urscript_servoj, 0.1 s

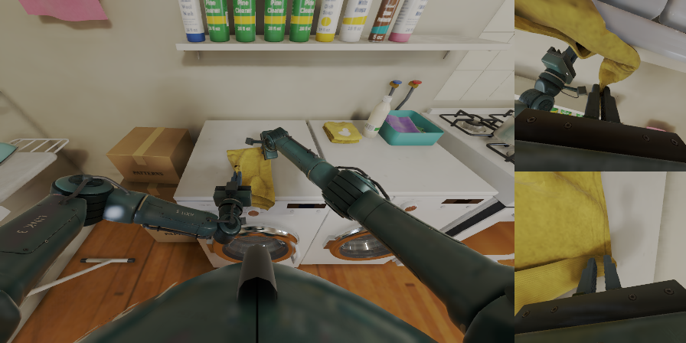R joints 63 -4 -51 30 30 -43 -71, 735 -30 875, 65 18 -74, 72 17 68, 13. L joints 66 25 -115 104 -29 -87 -60, 527 69 922, 100 -5 -8, 4 100 -7, 5. Torso joints 428. Base. Head 0 45. Camera 110 0 1359, 71 0 -71, 0 -100 0
servoj([1.0927, -0.0753, -0.8856, 0.5278, 0.5252, -0.7505, -1.2417]) # right
rq_move(224) # right
servoj([1.1575, 0.4402, -2.0055, 1.8176, -0.5047, -1.5135, -1.0532]) # left
rq_move(244) # left
set_torso([0.428])
set_base([0.000, 0.000, 0.0000])
set_head([-0.0004, 0.7844])

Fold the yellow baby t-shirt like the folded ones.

servoj([1.0937, -0.0774, -0.8851, 0.5220, 0.5267, -0.7475, -1.2442]) # right
servoj([1.1753, 0.3836, -2.0484, 1.7792, -0.4871, -1.5582, -1.1827]) # left
rq_move(240) # left
